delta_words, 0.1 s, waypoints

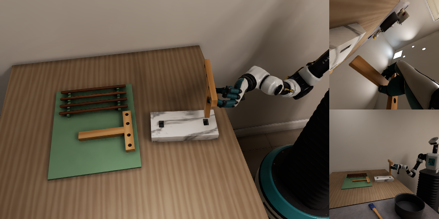R 167 749 686, -98 -21 -6, 7 -2 -100, 25, tips 13 33 127, 23 71 128, 3 73 128, -10 40 66, -21 40 59. Base. Camera 924, 0 77 64, 100 -1 0

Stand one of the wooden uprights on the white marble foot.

R right 7 down 20 near 4 tipaway 1 tipleft 3 close 15t500525492i499489498m501489496r500500500l500500500 B500500500
